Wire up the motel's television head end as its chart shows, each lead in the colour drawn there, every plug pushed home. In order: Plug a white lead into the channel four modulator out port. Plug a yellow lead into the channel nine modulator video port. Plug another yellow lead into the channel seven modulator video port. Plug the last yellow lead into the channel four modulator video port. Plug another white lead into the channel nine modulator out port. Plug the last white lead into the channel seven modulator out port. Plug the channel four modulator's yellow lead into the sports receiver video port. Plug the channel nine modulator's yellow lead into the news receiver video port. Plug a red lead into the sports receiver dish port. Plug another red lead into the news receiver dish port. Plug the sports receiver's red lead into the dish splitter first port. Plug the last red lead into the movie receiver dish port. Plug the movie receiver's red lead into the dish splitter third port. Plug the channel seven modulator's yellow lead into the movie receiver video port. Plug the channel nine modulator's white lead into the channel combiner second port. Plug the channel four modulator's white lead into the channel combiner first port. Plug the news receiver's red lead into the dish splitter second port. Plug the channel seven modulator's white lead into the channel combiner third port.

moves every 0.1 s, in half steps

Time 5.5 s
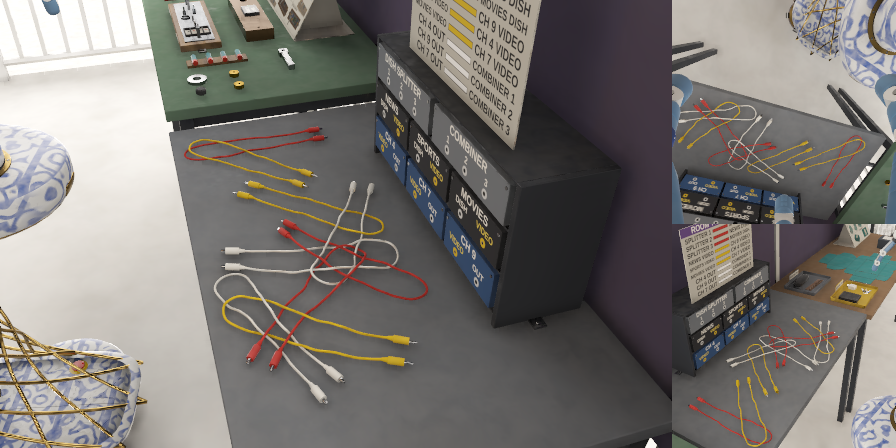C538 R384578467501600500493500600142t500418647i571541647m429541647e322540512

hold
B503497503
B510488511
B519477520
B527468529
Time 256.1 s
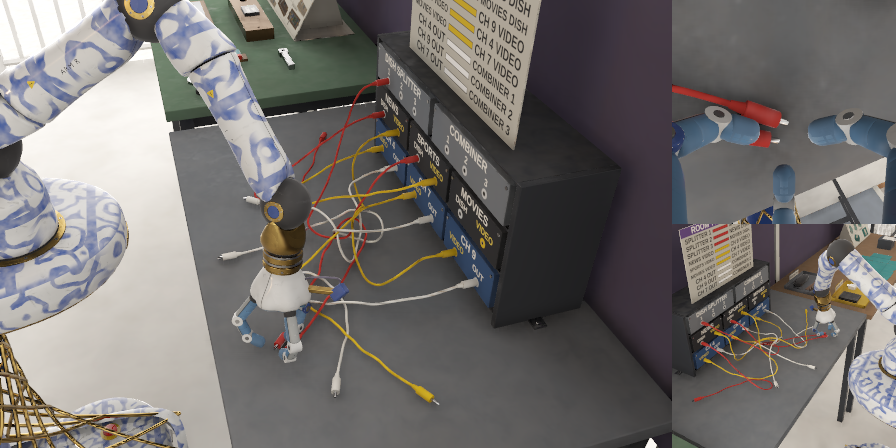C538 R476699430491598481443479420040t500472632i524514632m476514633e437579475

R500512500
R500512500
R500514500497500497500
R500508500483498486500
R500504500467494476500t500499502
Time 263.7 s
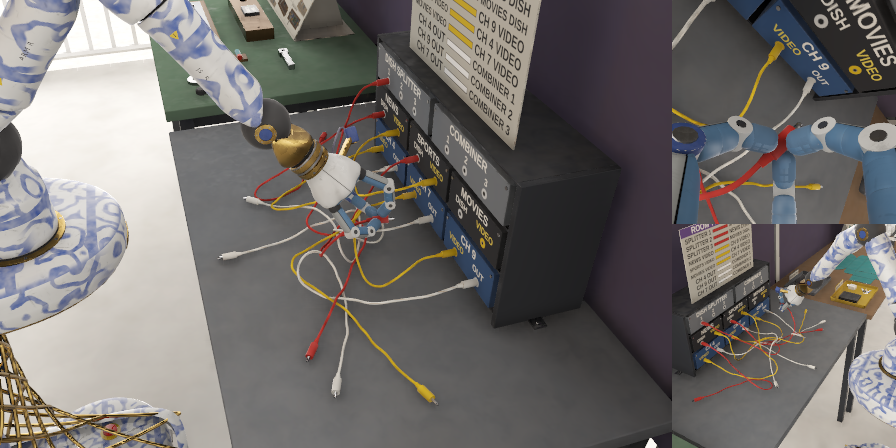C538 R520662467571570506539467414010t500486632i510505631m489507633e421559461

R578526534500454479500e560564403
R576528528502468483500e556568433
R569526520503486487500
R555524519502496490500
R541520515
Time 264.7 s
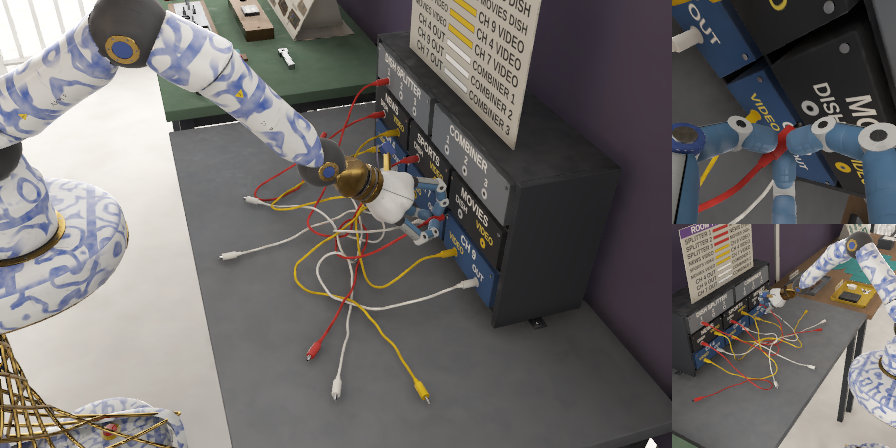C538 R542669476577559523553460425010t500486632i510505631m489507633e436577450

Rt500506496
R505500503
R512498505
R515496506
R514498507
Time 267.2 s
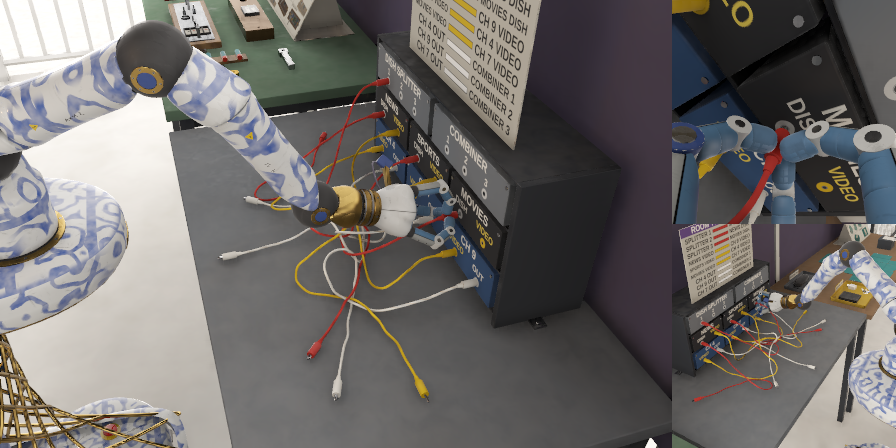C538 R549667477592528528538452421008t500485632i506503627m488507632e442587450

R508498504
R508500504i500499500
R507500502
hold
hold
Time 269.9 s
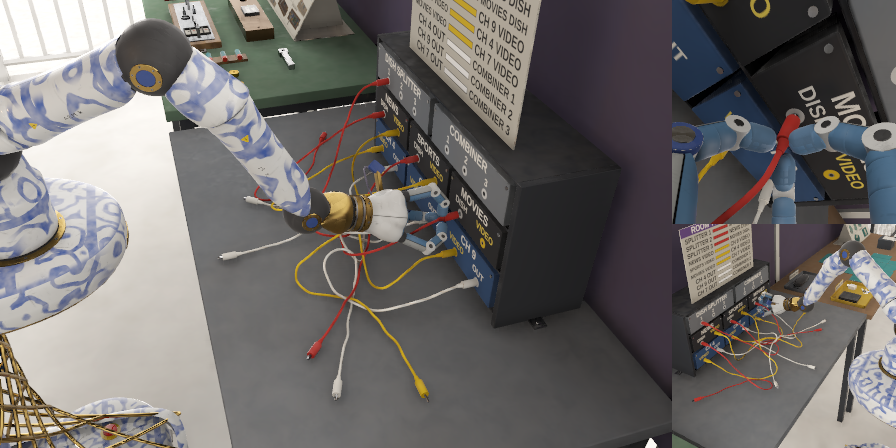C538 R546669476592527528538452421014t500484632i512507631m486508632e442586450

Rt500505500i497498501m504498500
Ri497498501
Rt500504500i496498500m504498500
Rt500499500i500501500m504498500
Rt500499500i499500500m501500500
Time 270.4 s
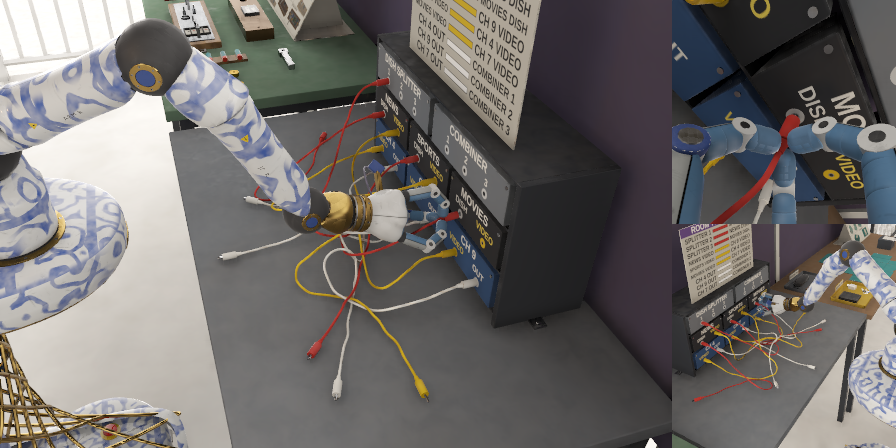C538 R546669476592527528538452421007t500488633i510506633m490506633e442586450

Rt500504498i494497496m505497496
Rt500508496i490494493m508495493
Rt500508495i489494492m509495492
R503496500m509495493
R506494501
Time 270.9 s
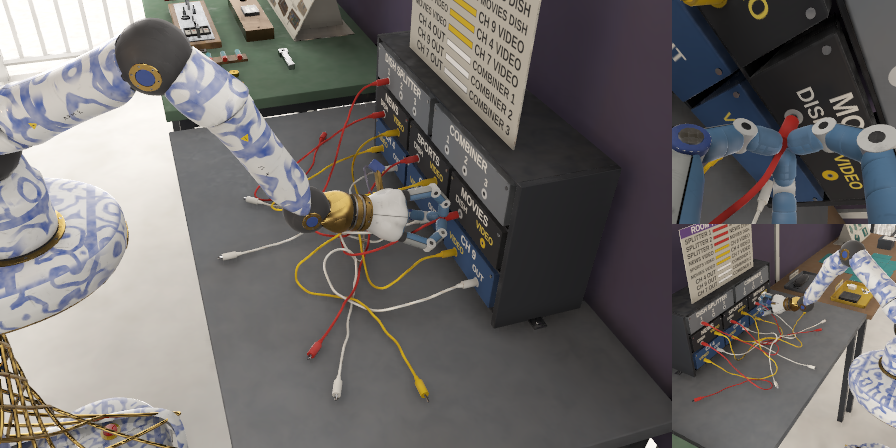C538 R546669476592527528538452421005t500490632i510506633m491505632e442586450

R510496502t500507496i489493492
R514496504t500508495i488492491m510494492
R515498506t500509495i487492490m512493491
R518498506i486491489
R521498506t500509495
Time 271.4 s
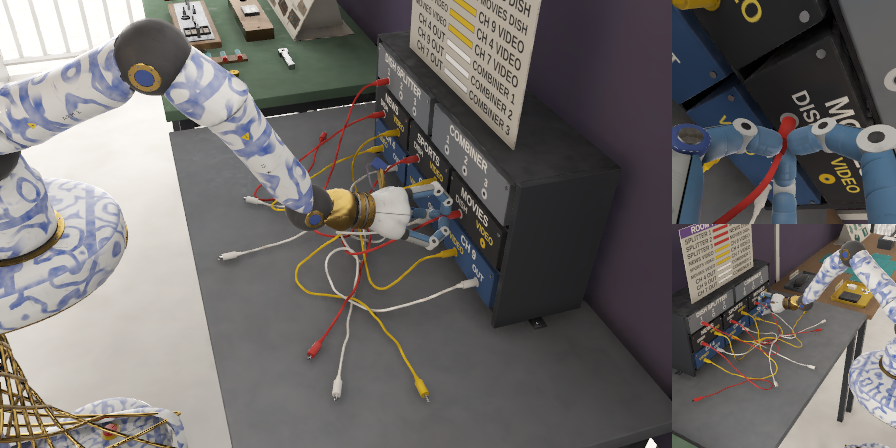C538 R547668477592527528538452421005t500490631i509506633m491505631e442586450

R521500506
R518502506
R518506506
R514504504
R510502502
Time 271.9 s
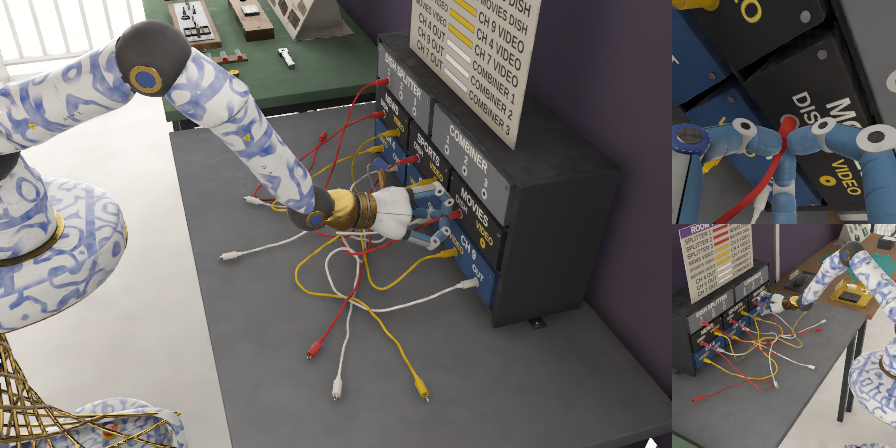C538 R547668477592527528538452421006t500489631i509506632m491505631e443587451

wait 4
Rm512493491
Rt500507496i490494492m509495493
Rt500500499i498498497m501499498
Rt500494501i505502500m494503501
Rt500492502i507503501m493504502
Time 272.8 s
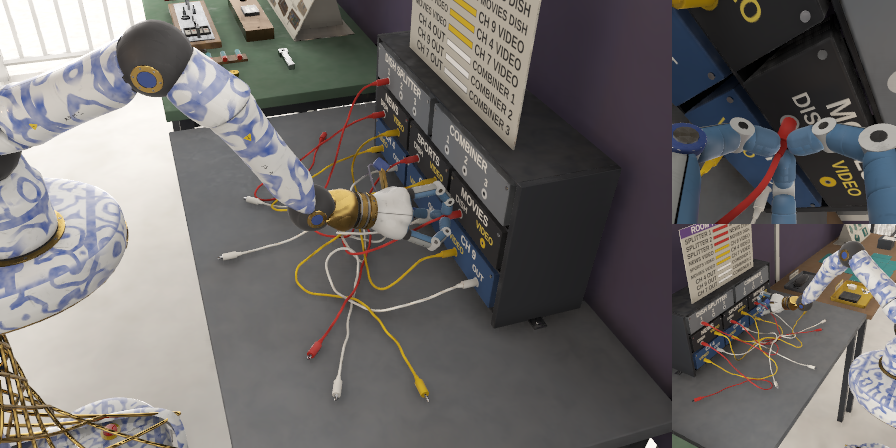C538 R548668477592527528538452421010t500486631i511506631m489506631e443587451

Rt500492503i508504502m492505503
Rt500496502i504503501
Rt500499500i501501500m498501500
Ri500501500
R490494498t500497500i503502500m498501500
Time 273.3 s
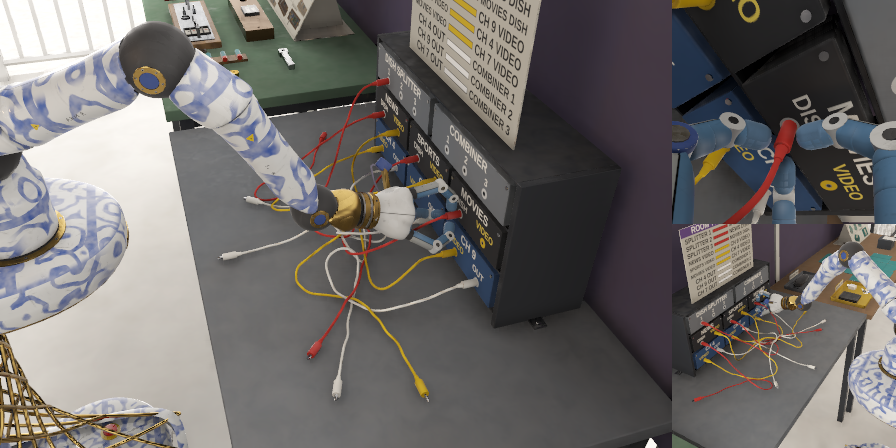C538 R548668477592527528538452421022t500481633i516510633m483509633e443587451

R476486494t500497500
R464474488
R456462485500502500500i501500500
R452456483506516501500
R451454479511532501500
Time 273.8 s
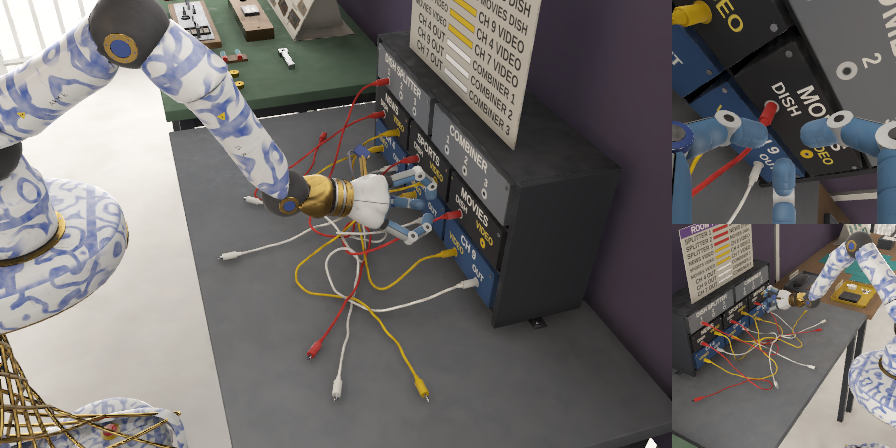C538 R537660473594527521532455417028t500478633i519511633m481511633e436577450

R450468474513546503500
R448488465514556501500
R449504464513560500500
R452514464507562499500
R455520468503564500500
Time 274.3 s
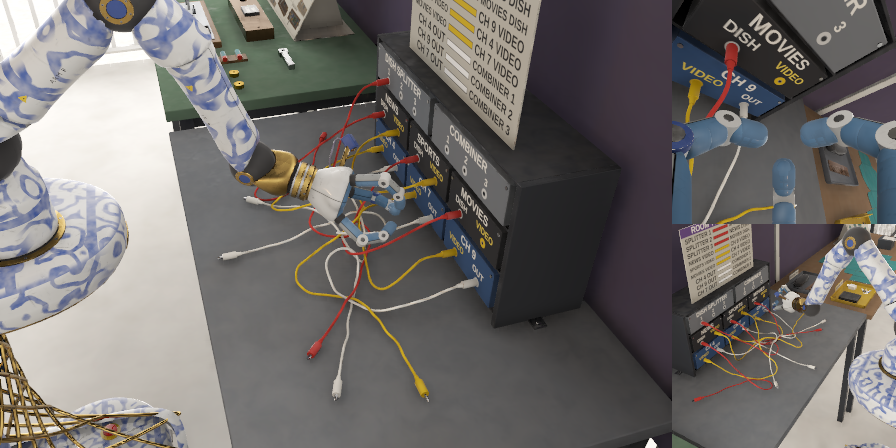C538 R524659463593527476486465407028t500478633i519511633m481511633e432570462

R457522471498564501500
R460524471494564505500
R460528471493564511500
R461528472497566518500
R461530472502568522500
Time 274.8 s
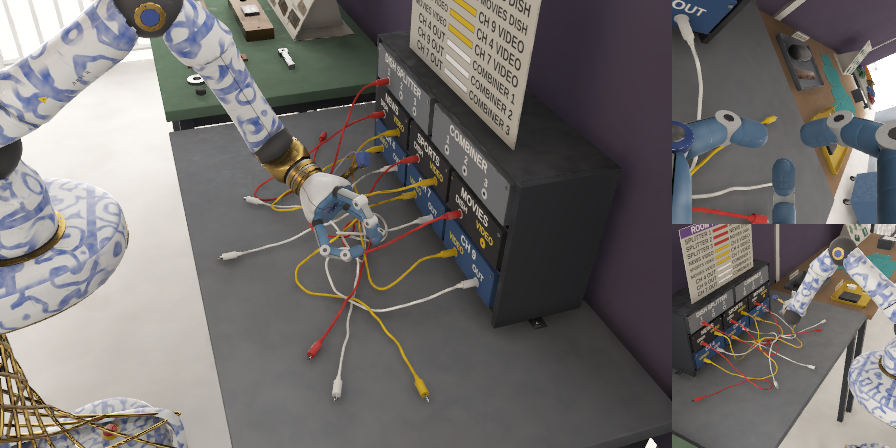C538 R512666453561534428441458431028t500478633i519511633m481511633e436576474

R463532471513570525500
R463536471525572526500
R462540470534574521500e531544459
R462542467540576514500
R463546465545574504500
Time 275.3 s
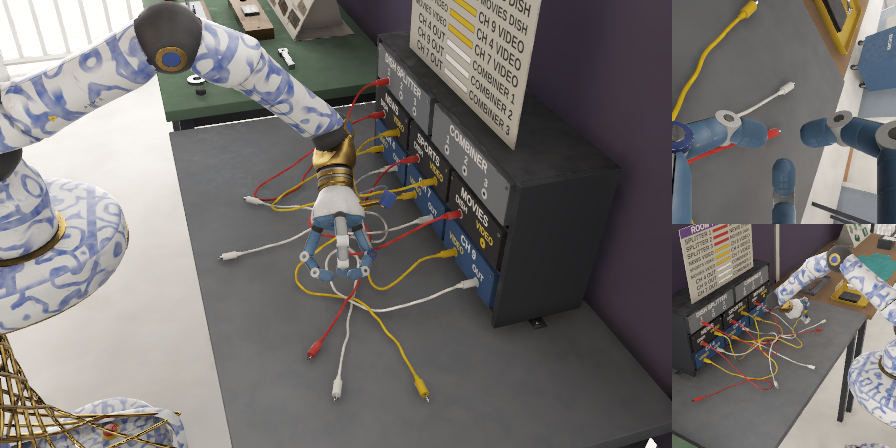C538 R501677444500562422415459468028t500478633i519511633m481511633e443587468

R466548469546568496500
R468546472542558491500
R471546475537548488500
R478542480525532489500
R484534484512516495500
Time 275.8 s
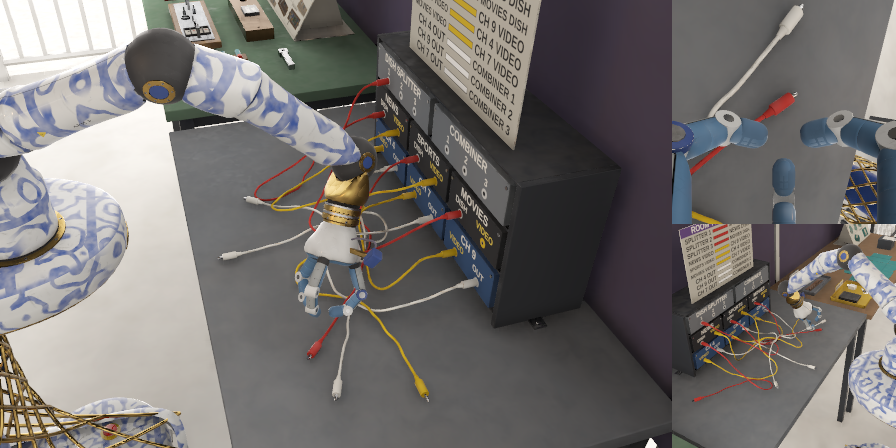C538 R493689438478583449404472496028t500478633i519511633m481511633e444590451

R491522492506506498500
R496508498502502499500
hold
hold
R500508487502502499500
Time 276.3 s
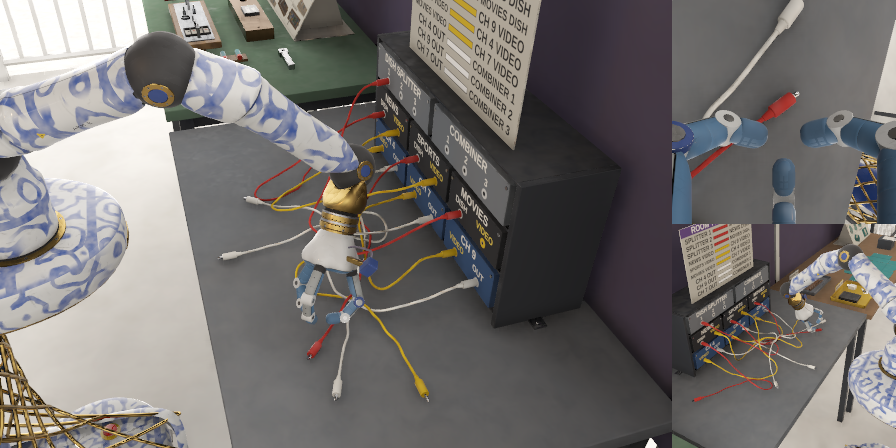C538 R492691437478584451404473497028t500478633i519511633m481511633e444590450

R498516476503506497500
R498522470504508499500
R498526473504508499500
R499526480503506497500
R498524486
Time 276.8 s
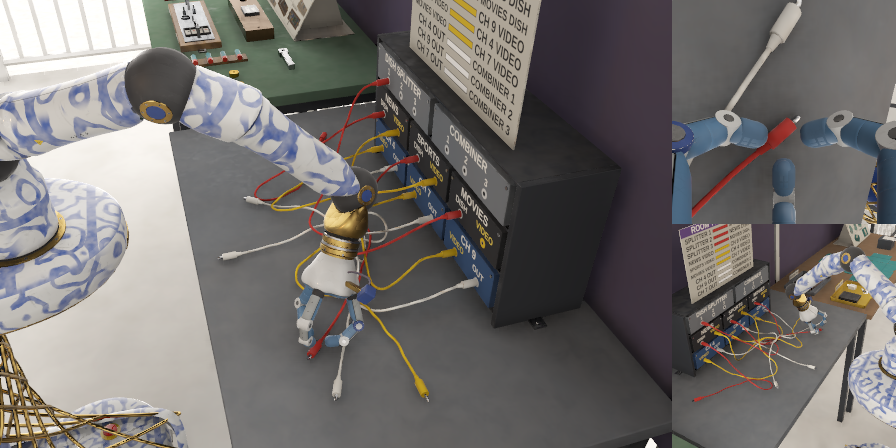C538 R491698431476586455403474503028t500478633i519511633m481511633e445594445

R499522493
R500516497500500500500
hold
hold
Rt500505501i495497500m505497500
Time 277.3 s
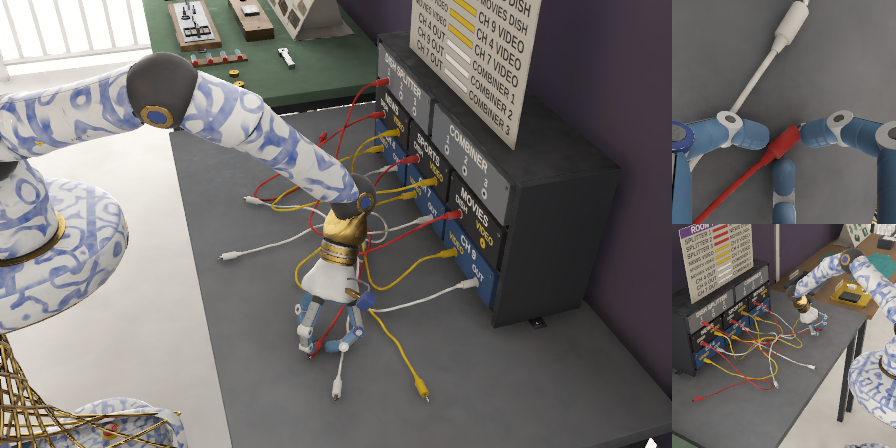C538 R492700430477586455403476503027t500479632i519511633m481511633e445595445

R497508500
hold
Rt500499500i495497500m505497500
Rt500499500i495497500m505497500
Ri495497500m505497500
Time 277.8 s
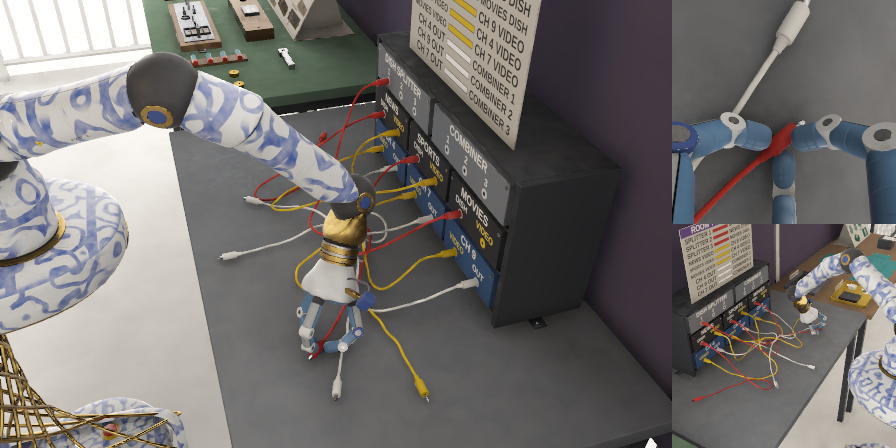C538 R492700430477586455403476503015t500481632i513507633m489506633e445595445

Ri500500499m505497499
Rt500502499i496499498m503498498
Rt500505498i493497496m505497495
hold
hold
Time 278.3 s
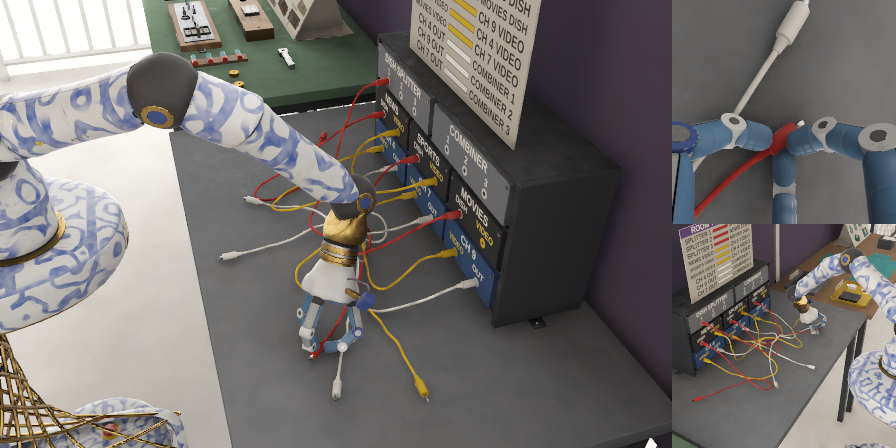C538 R492700430477586455403476503011t500482632i510505631m490506633e445595445

R497508500m505497496
Rt500505498i496498499m506496496
Ri496498498m507496495
Rt500506497i495498498m507495494
Rt500507497i495498498m508494494
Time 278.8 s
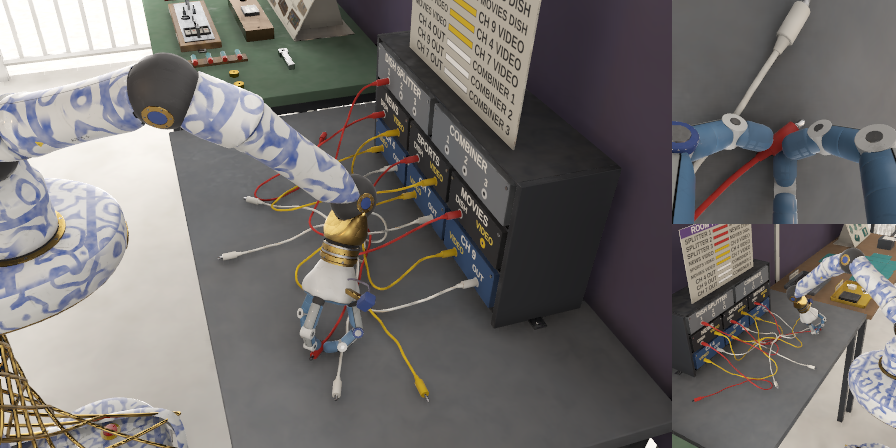C538 R492700430477586455403476503009t500482632i507504628m491506633e445595445

R496500501498500504500i495498498m509494493
R497486503495500507500t500508496i495497498m510493492
R498466507493498504500t500508496
R499448514489492496500i495498498
R499454514489492496500
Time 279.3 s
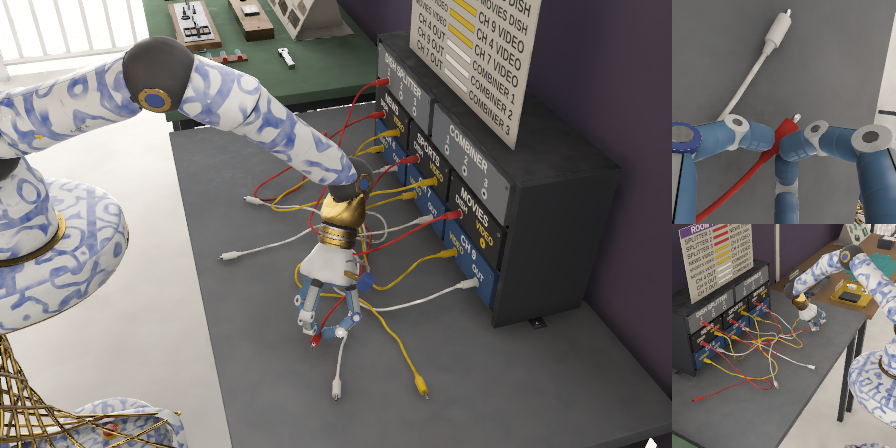C538 R491692432479583449403476501006t500483633i505502628m492507633e444591448

R501476510
hold
hold
hold
R499526490505504503500
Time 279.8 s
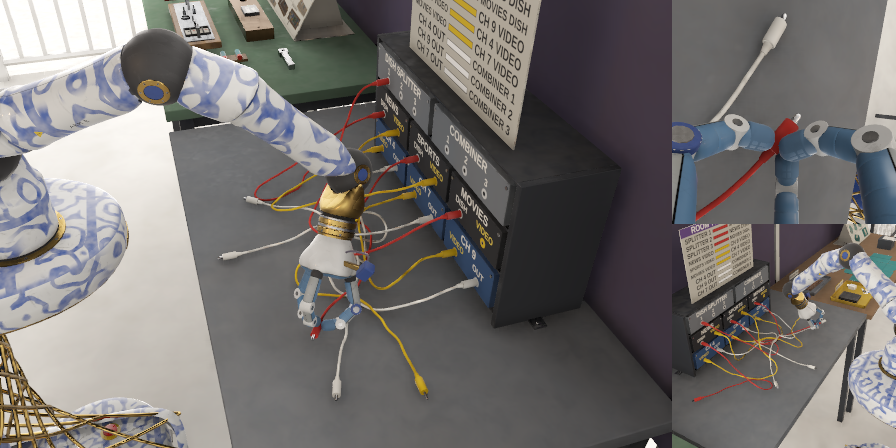C538 R491691433479583448403476501006t500483633i505502628m492507633e443589449

R499548483509508505500
R500540484508506504500
R501518494
R500512497500500500500
R500516497t500506496i496499499m507494494
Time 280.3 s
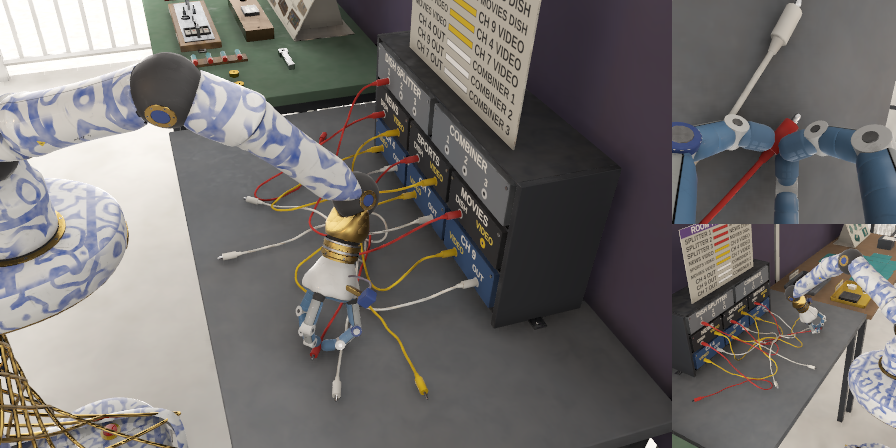C538 R491699430475584452404473503006t500483633i505502628m492507633e446596446

R500512500t500502499i499500500m502498498
Rt500499500i501500500m499500500
Rt500498500i501501500m499501500
Rt500497500i502501500m498501500
Rt500496500i503502500m498501499
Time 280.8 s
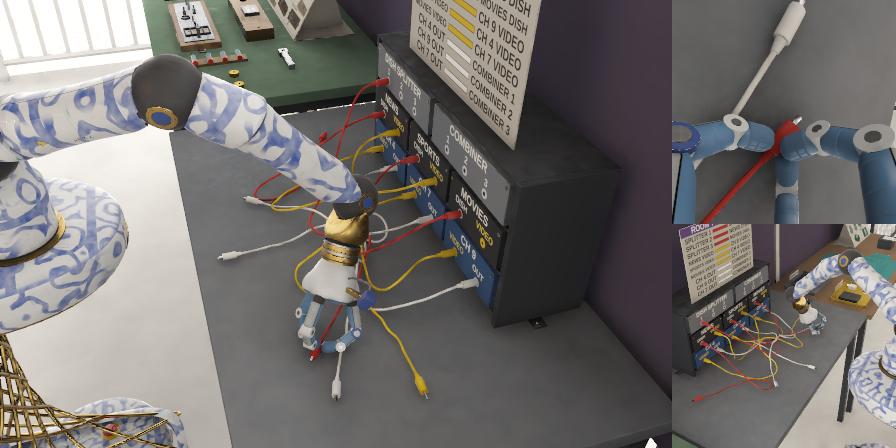C538 R491700430475584452404473504009t500483632i507503628m491508633e446596446

Rt500493501i507504502m493503500
Rt500491501i510506503m491504500
Ri509506503m492503500
Ri507505503m495501500
hold
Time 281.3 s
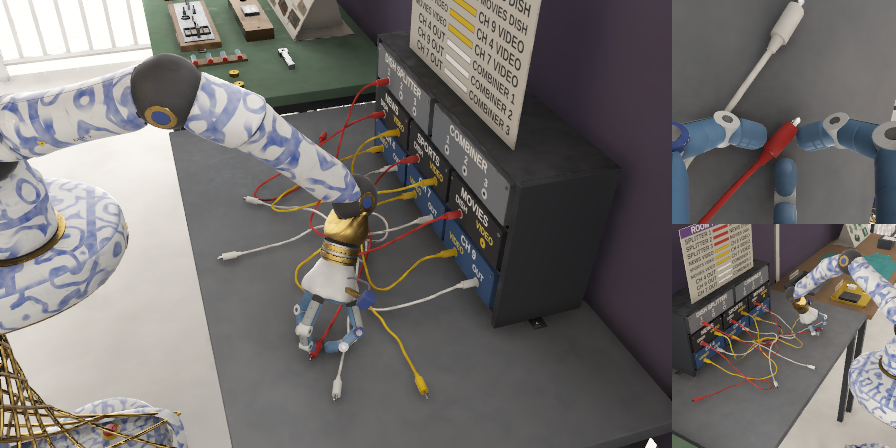C538 R491700430475584452404474503027t500477631i517510632m482511633e446596446

Rt500496502
R501500502
R503490503t500497503
R504476507
R508464519
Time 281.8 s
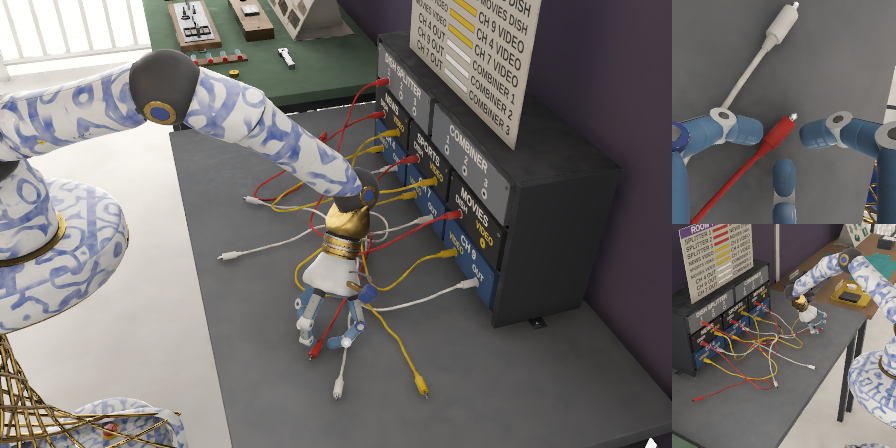C538 R492696431475584452404473503030t500474634i519511632m481511633e445595446

R513460528t500503499
R514466530
R511476525t500503499
R506486516
hold
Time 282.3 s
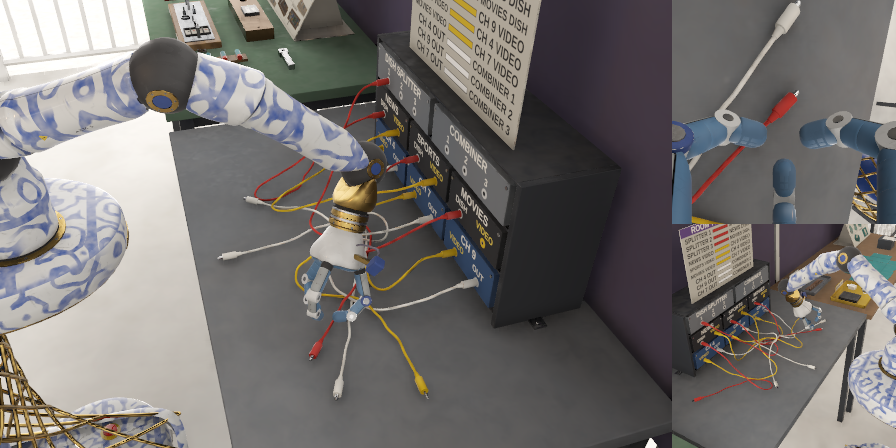C538 R494689438475584452404473503028t500477633i519511632m481511633e445593450

hold
hold
R495510488500496500500
R491520476500492500500
R488528471500488500500
R488532471500486500500
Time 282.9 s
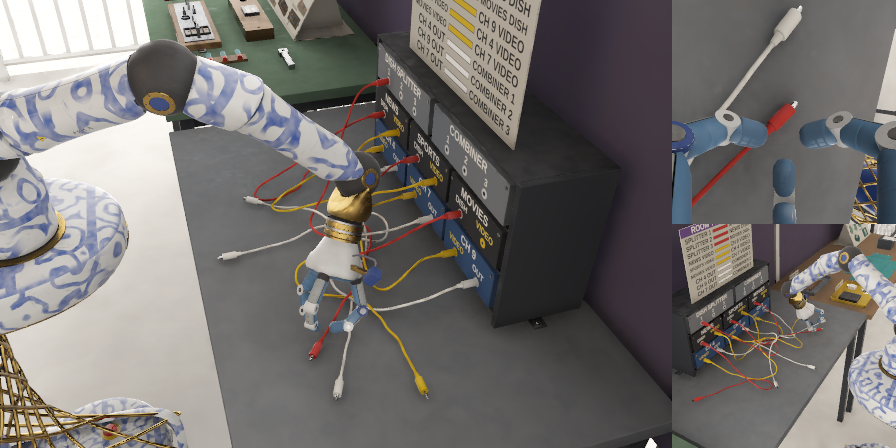C538 R493693434477584451404473498028t500478633i519511632m481511633e445593448

R491532476500490500500
R494528484
R495524491
R499518496
R499512498
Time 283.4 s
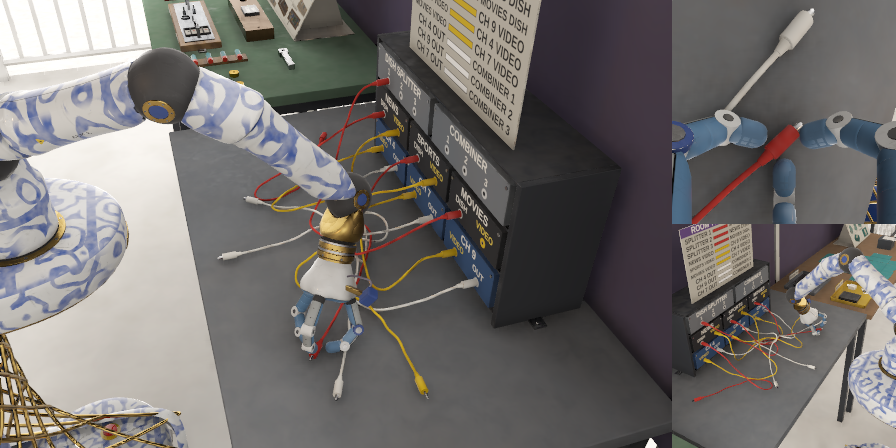C538 R492700430480584450404473494028t500478633i519511632m481511633e445595446

Rt500505500i496498500m504497500
hold
Ri496498500m505497500
Rt500500499i496498500m505497500
Rt500499500i496498501m505497500
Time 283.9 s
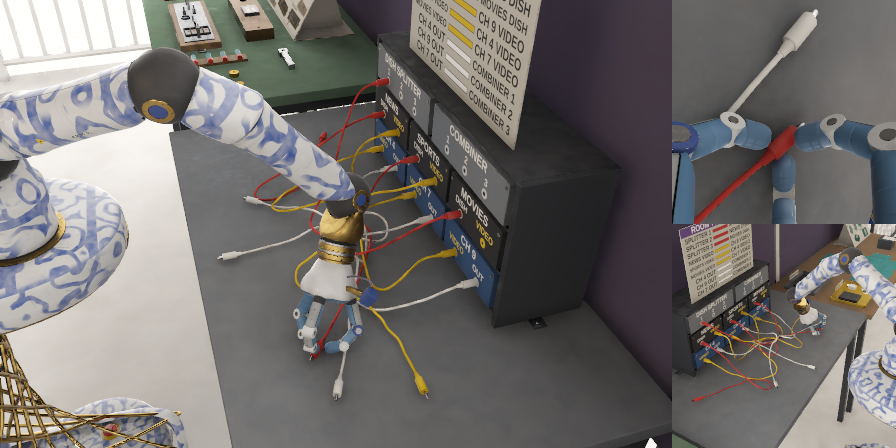C538 R492700430481584450403475494019t500481633i514509632m486508633e445594446

Rt500499500i496497500m505497500
Ri496497500m505497500
R496508498i501500500m505497500
Rt500502500i498499499m502499498
Rt500505498i494497496m505497495
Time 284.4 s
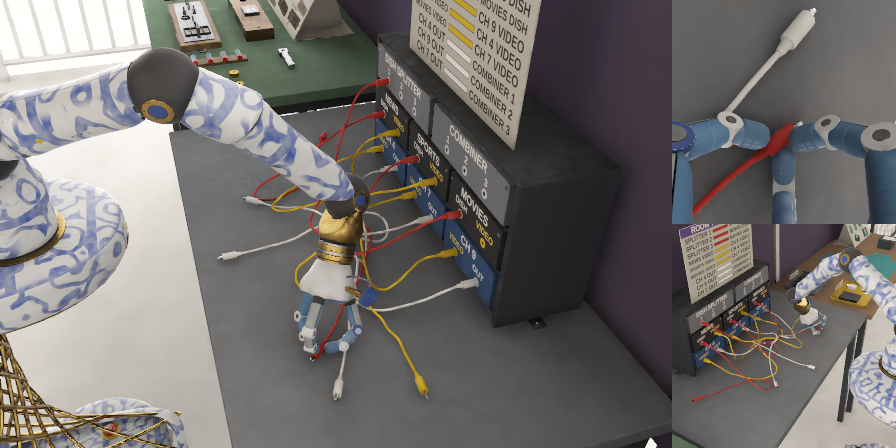C538 R492700430481584450404474494014t500480632i512506633m491505634e445594446

hold
hold
R499506498500500503500t500504499i496498499
R499508498i496498499m505497496
Rt500505499i496498499m506496496
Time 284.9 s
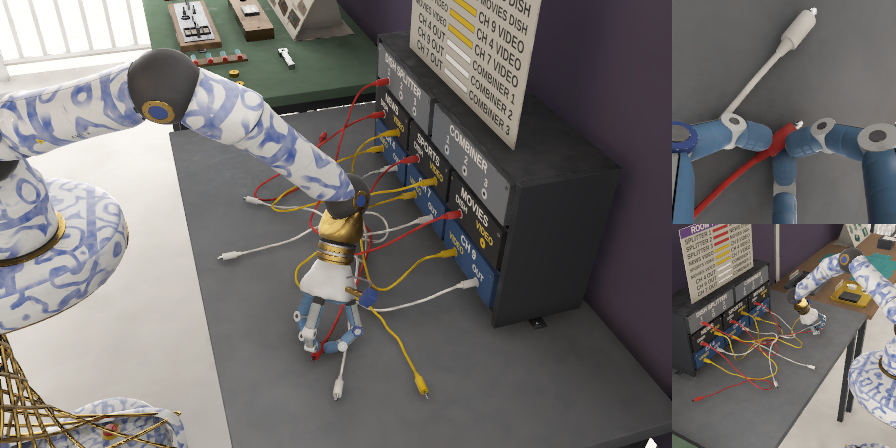C538 R492700430481584450404474494010t500482632i509505630m491506633e445595446

Rt500503499i497499500m505497497
hold
hold
R497500500
R497488500
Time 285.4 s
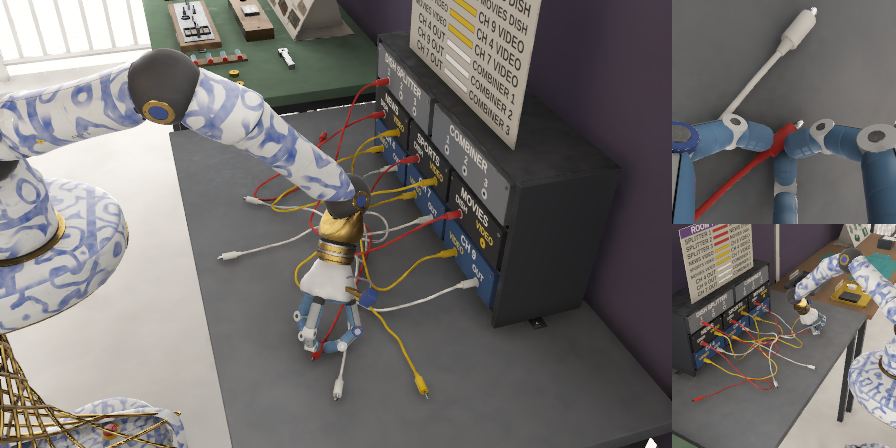C538 R492700430480584450404474494009t500482632i508504630m491506633e445595446

R499468506497498500500t500504499i497498500m506495496
R499450514493492495500t500504498i497498499m506495495
R500454516493492495500t500505497i496498498m506494494
R499478508t500504498i498499499m505495495
hold
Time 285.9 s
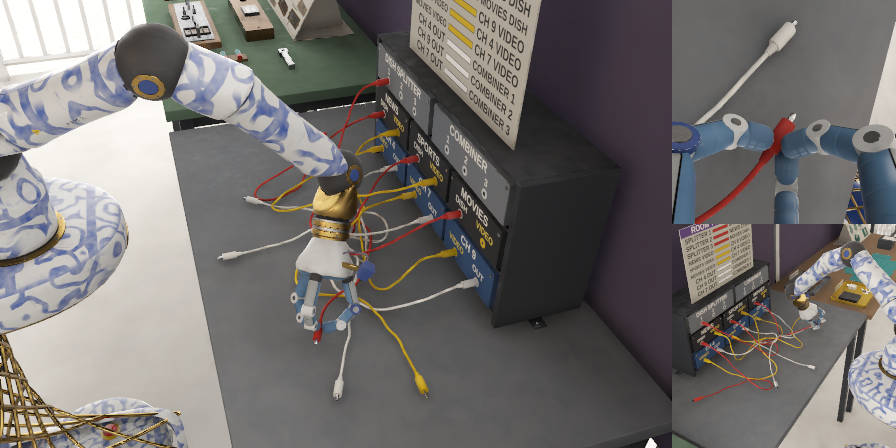C538 R491691432485583446403476490007t500483633i507503630m493507633e442587449

R500500500500500500500
R500500500
hold
R501482510495494494500t500505497i497500499
R500450528484482484500m505494495
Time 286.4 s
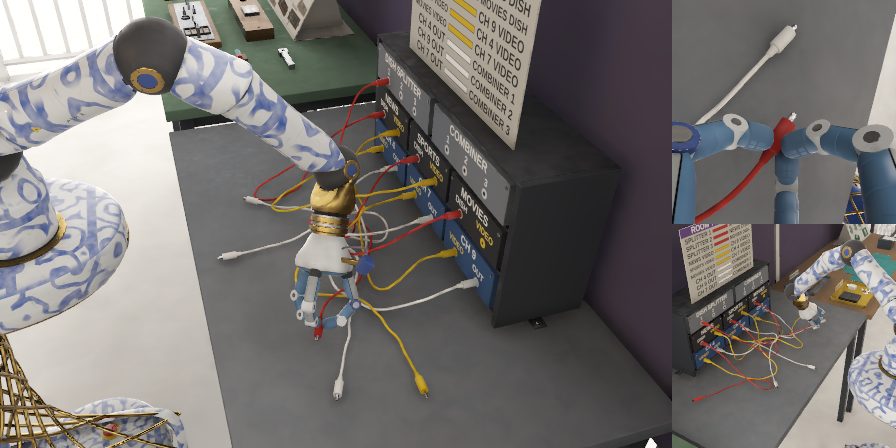C538 R492688433489581443403479488007t500483633i506503630m493507633e442585450

R497426547478470474500i497499499
R499418558476464468500i497499498m506493494
R500422562480458467500t500506497i496499498
R499432564486454467500t500506496
R499442564493448470500
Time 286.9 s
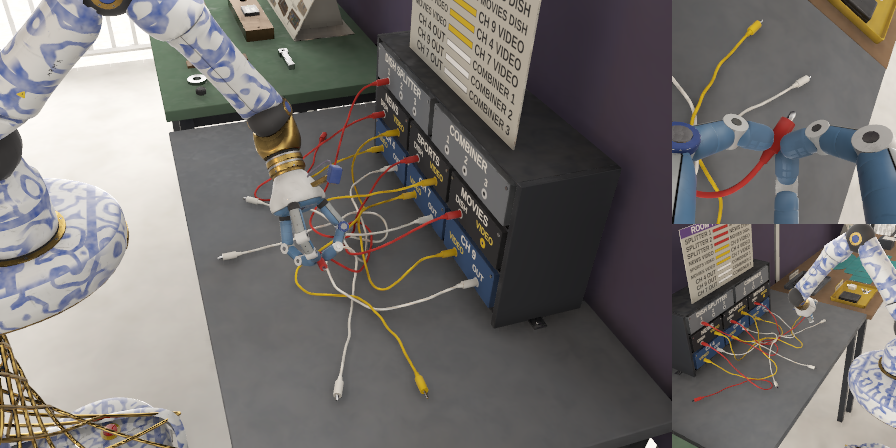C538 R492668449537566435412503453006t500483633i506503630m493507633e427565464

R501448564498444473500e438444510
R501454564505438481500
R501458564507434486500
R501460567508428494500
R504464567507424502500
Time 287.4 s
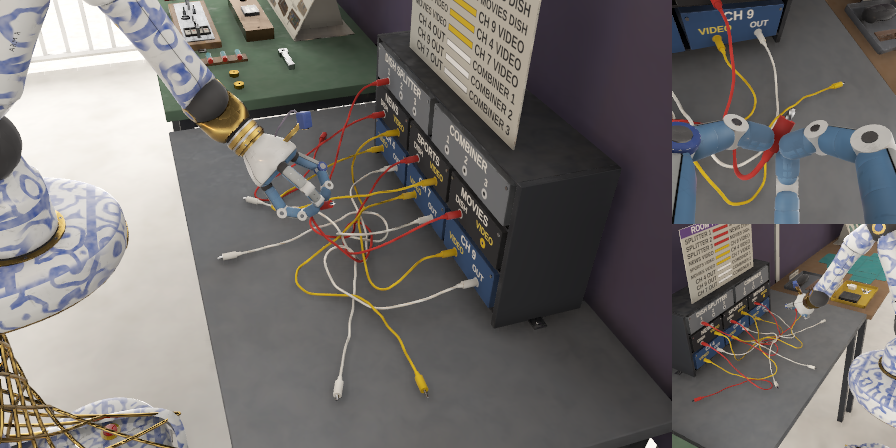C538 R494656469575561474457516411004t500485631i506501629m494506632e409551464

R503468566504424507500
R502468568501422510500t500503499i495500498m507495495
R505468571495424512500m507497496
R505470571489428512500t500502503i497501503m502500502
R509470573484432508500t500502503
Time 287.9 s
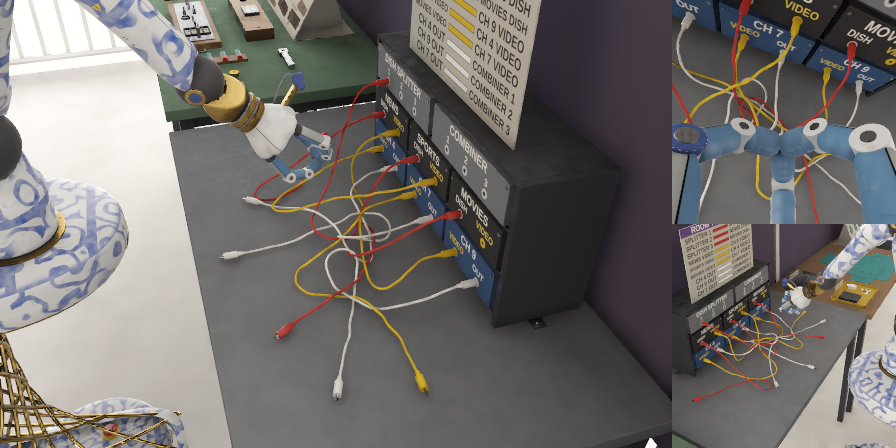C538 R493648489569569521522508403000t500489632i506501632m494503633e398546457

R514472577480438504500t500503502
R522476583476446496500t500505500
R527482576480460491500t500506499
R519492544489480493500t500506499
Rt500503498i495498497m506497496
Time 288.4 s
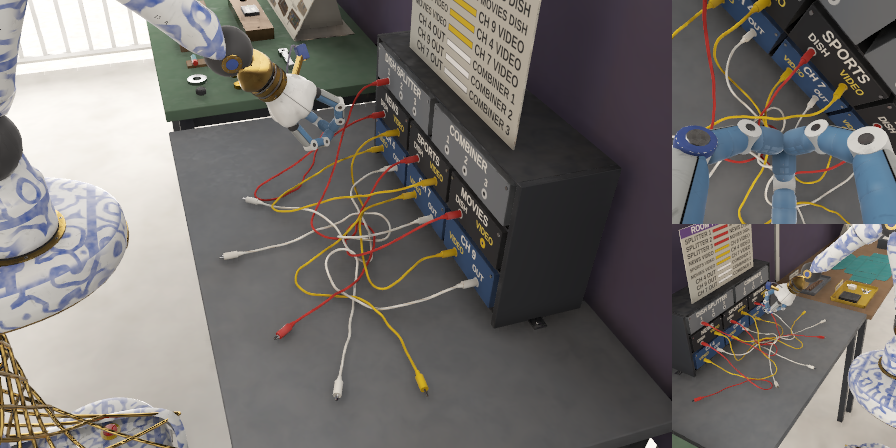C538 R497644506561572532554492416000t500492634i506504634m493504635e402548458

Rm506496496
R500500500500500500500i495497496
Rt500499498i499500497m501499497
Rt500492500i508505499m493504498
Rt500487499i513508499m487507498
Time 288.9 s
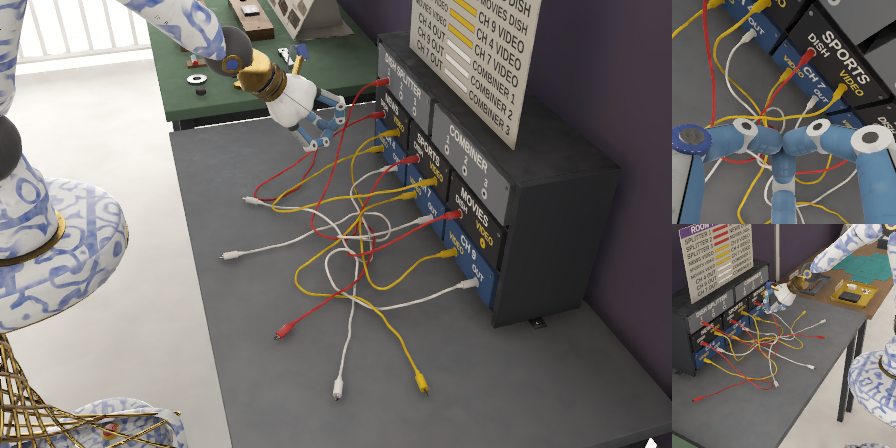C538 R497644506561572532554492416006t500487633i509505632m491505633e402548459

Rm488507499
Rm492505500
hold
hold
hold
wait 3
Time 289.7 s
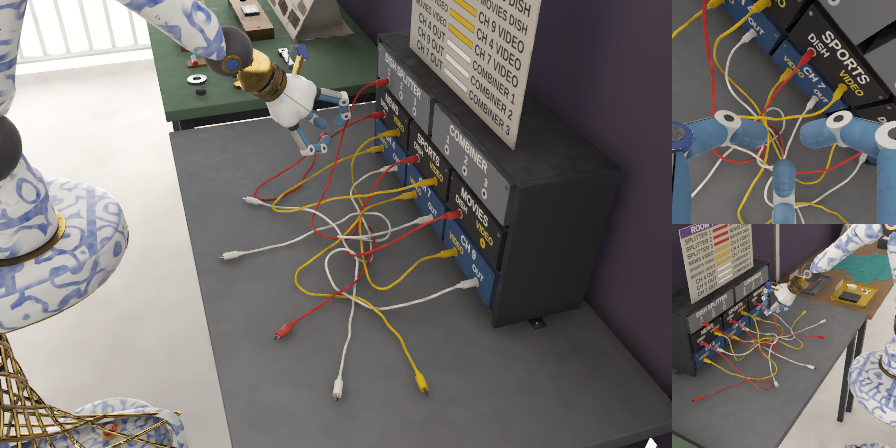C538 R497644506561572532554492416028t500478632i519511633m481511632e402548458

R500502500497496500500
R500506497492490499500
R503512495486484499500
R504518492482478500500
R505522491474472501500
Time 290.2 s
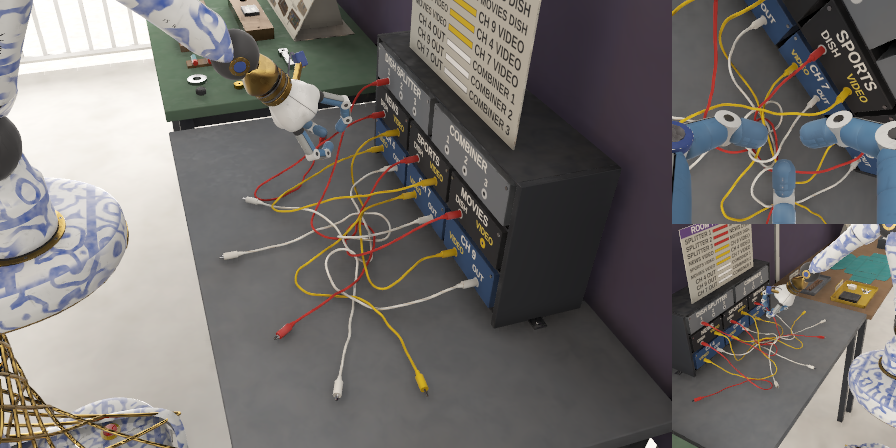C538 R498647505557576532565482427028t500478632i519511633m481511632e405549457

R504526486470464499500e521510503
R504530483466456500500
R505536481463450500500
R505540475459442501500e531520497
R504542471457436502500e533522502
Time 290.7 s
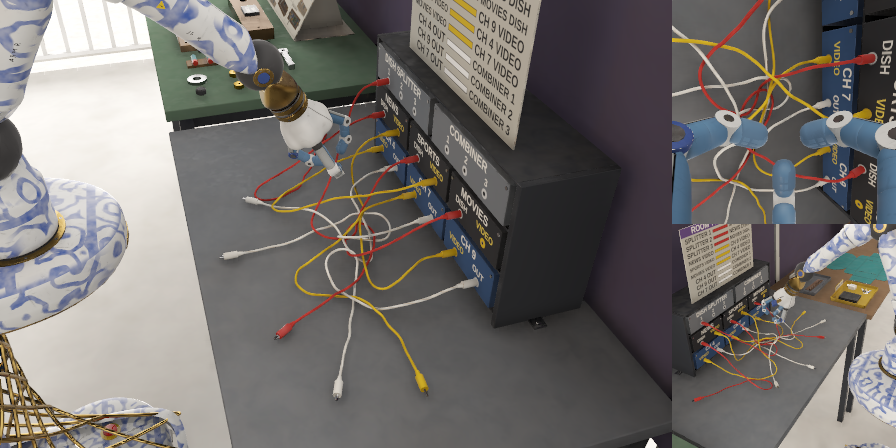C538 R499657499543586527589463474028t500478632i519511633m481511632e412553457

R500546469457430502500e537524500
R498548463459424503500e538526499
R497550459458420506500e540528501
R496552454458414509500e541532502
R493550451462412511500e539534504
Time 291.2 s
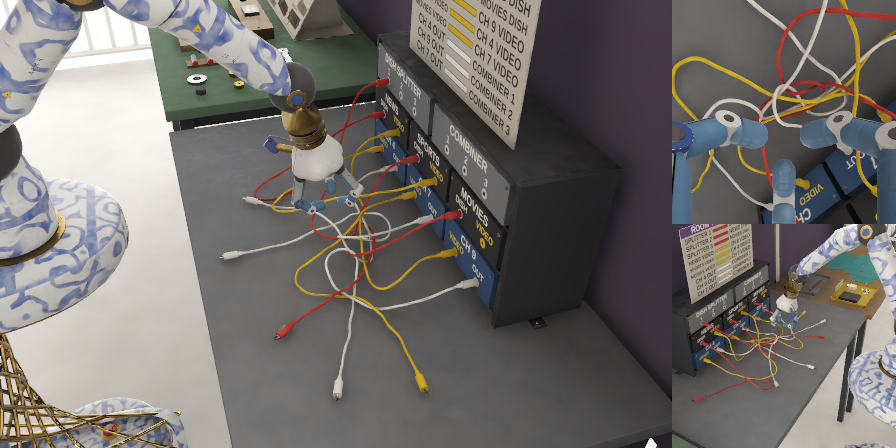C538 R498671488522596516579473555028t500478632i519511633m481511632e422561456

R489548449466410515500e538536505
R486548446469408518500e539536506
R485546442474406522500e538538508
R483540442478408524500e535538507
R483536442482410528500e533540509
